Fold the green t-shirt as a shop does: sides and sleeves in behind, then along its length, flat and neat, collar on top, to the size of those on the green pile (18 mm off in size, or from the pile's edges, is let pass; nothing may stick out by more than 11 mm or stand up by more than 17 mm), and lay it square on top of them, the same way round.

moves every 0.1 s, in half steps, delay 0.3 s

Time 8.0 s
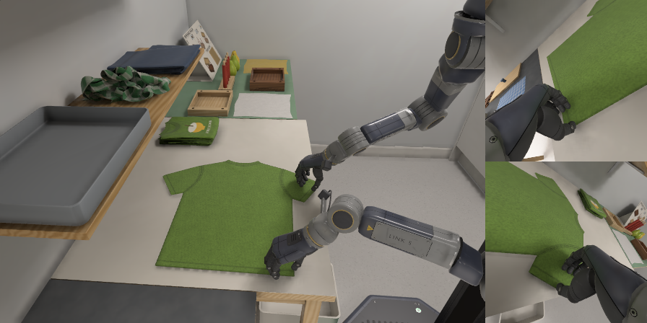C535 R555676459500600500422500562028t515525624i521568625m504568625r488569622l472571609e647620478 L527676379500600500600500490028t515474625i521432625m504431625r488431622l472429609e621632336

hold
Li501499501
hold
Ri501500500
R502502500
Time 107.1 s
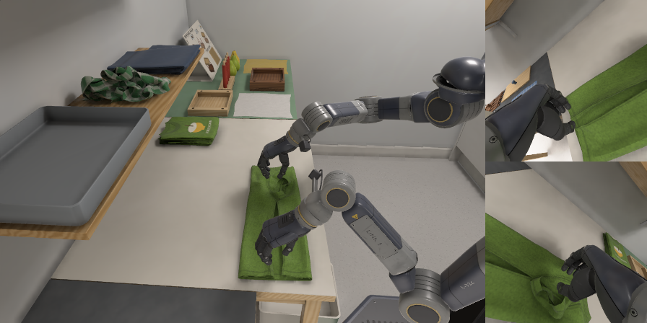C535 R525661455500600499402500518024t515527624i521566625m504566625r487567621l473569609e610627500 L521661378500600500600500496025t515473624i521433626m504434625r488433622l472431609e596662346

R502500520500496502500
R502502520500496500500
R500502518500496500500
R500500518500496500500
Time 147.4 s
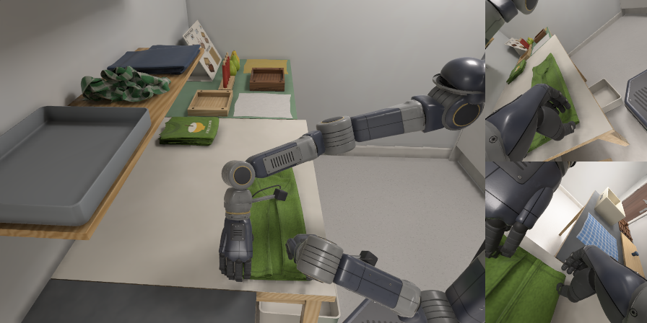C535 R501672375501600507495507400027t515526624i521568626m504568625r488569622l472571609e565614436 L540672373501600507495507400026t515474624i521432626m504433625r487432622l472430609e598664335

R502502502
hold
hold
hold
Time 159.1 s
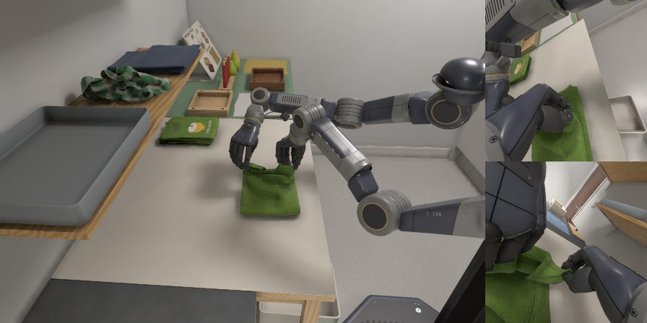C535 R503657463486593467465464414000t514553619i523558626m503556626r487549622l472551609e590625488 L543658461504599486529486405000t518454622i521442627m503448624r487451622l472449609e581632380

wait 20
R502500500 L504500502
R502504504498502500500 L504502506502498500500
R502506510 L504504510
R502508514498502502500 L504508512500496498500
R502508516 L504510514
R502512518 L502512516500496500500
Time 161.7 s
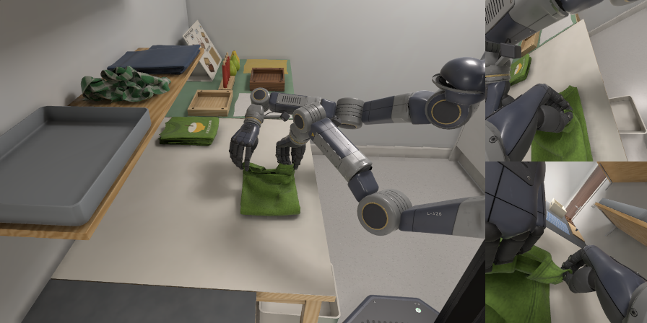C535 R503658464486593467464464414000t514553619i523558626m503556626r487549622l472551609e590625488 L543658462504599487530487405000t518454622i521442627m503448624r487451622l472449609e581632380

R500512518500502502500 L504512518
R500512518500504502500 L504512518502496500500
R502512518500504500500 L504514516
R502514516 L504514516500498502500
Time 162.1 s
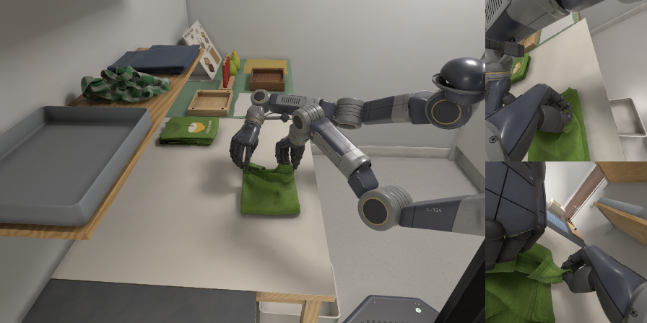C535 R503661468486593466464463415000t514553619i523558626m503556626r487549622l472551609e590625488 L543661465505599487532486406000t518454622i521442627m503448624r487451622l472449609e582630382

R502512514500502500500 L504512514500498502500
R502510512 L504510512
R502506510 L504508508500498500500
R500504504 L504504506
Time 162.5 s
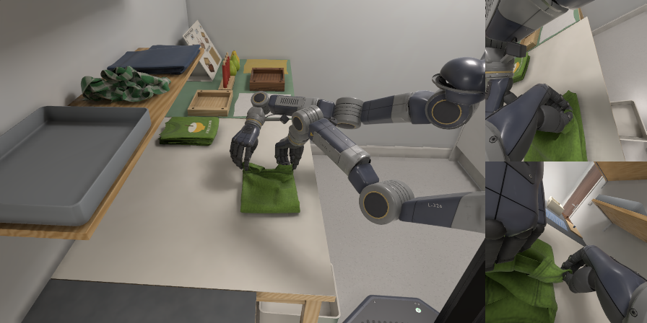C535 R503664472485593466462462416000t514553619i523558626m503556626r487549622l472551609e589624487 L543664470505599487533486407000t518454622i521442627m503448624r487451622l472449609e583627385

R500500500 L502502502
R502498498
hold
hold
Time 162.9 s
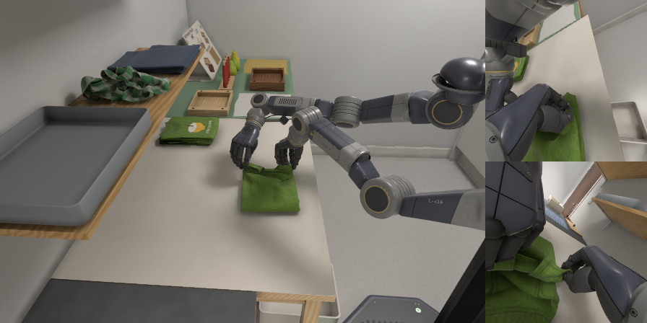C535 R503666475484593465462462416000t514553619i523558626m503556626r487549622l472551609e587623486 L543666473505599487535486407000t518454622i521442627m503448624r487450622l472449609e584625387

L504498496
hold
R502498498 L504500498
R502500498 L504502498
R502502498502502500500 L504504498502500500500
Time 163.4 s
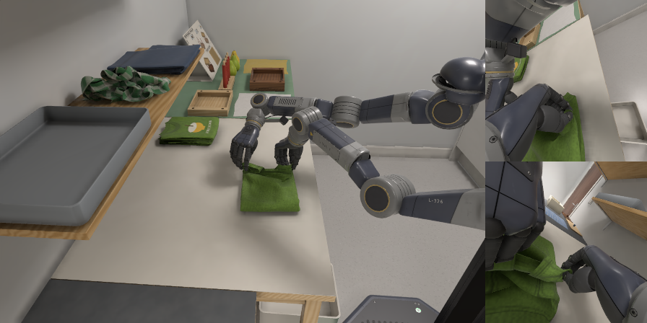C535 R503666475484593466462462416000t514553619i523558626m503556626r487549622l472551609e587623487 L543666472505599487534486407000t518454622i521442627m503448624r487451622l472449609e584625387

R502504498 L504508498
R502508500 L502510500502500502500
R502510500 L504510502502500502500
R502508500502500500500 L504510500502500502500
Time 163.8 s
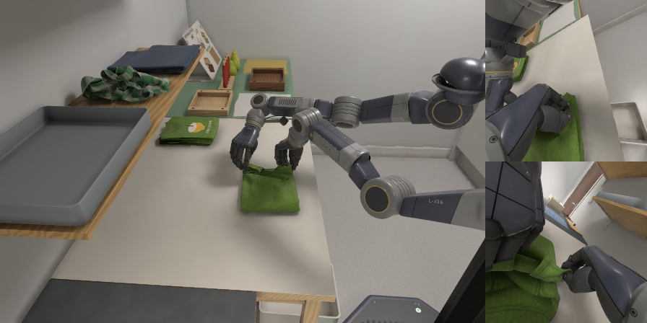C535 R503667475484593466461463416000t514553619i523558626m503556626r487549622l472551609e587623486 L543667473505599488534487407000t518454622i521442627m503448624r487450622l472449609e584626386

R502506500 L504510500
R502504500502502498500 L504508498502500500500
R502502498 L504506498502500500500
hold
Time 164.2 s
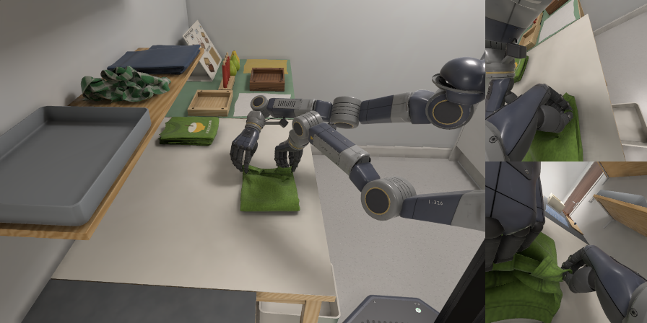C535 R503669476485593467461463415000t514553619i523558626m503556626r487549622l472551609e586623486 L543669474504599489534489407000t518454622i521442627m503448624r487451622l472449609e584627386

hold
hold
R502498498502498500500 L504500498502500502500
R504498500504498500500t504514492i497481492m501491495r500502500l500502500 L504500500504500502500t501477488i499520491m502505497r500499500l500498500
R504496500506498500500t502497501i497492496m501498497r500507500l500505500 L502500502506500502500t499496498i500509496m501498500r500494500l500494500
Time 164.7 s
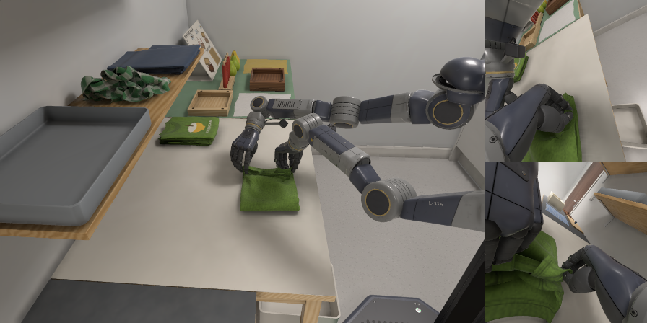C535 R503670476485593467460464416000t514553619i523558626m503556626r487549622l472551609e586622485 L543670474504599490534489407000t518454622i521442627m503448624r487451622l472449609e585628386

R506496502508498498500t501484505i497499499m501502499r500510500l500509500 L502500502508502502500t497508502i499501498m501494501r500492500l500491500
R506496504510496496500t501478506i497504499m501507499l500511500 L502500504508502502500t496515503i498496499m500491501r500488500l501489500
R506498504510496496500t501478506i498501499m500505500r500506500l500507500 L502498506510502504500t497512502i498498499m500494500r500493499l500494500
R506496504510496496500t500484502i499506500m500507500r500507500l500508500 L502498506510504504500t498513501i499493500m500492500r500492499l500492500
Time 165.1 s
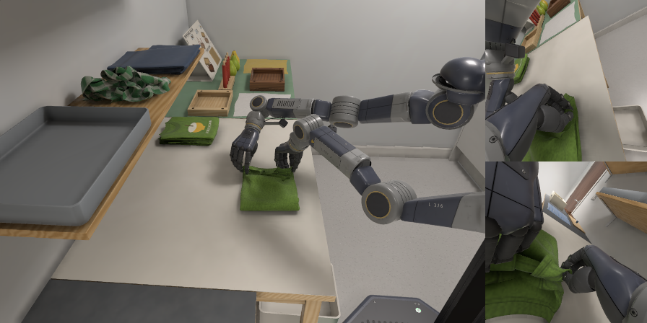C535 R503671477486594469461466414000t514552619i524558626m503556626r488551622l472553609e586622485 L543671475502600493534492406000t519454622i523442627m504447624r487448622l472447609e585629385

R508496504512496496500t500496500i500503500m500503500r500505500l500504500 L500498504510504504500t500504500i500497500m500497500r500498500l500497500
R508496504512496496500t500497499i500506500m500505500r500507500l500507500 L500494506512502504500t500505499i501494500m500494500r500494500l500493500
R508496504512496496500t500500499i500503500m500503500r500504500l500503500 L502496506512502502500t501502499m500497500r500497500l500496500
R506496504510498496500t500495500i500506500m500506500r500506500l500506500 L502496506510504502500t500505500i500494500m500494500r500494500l500493500
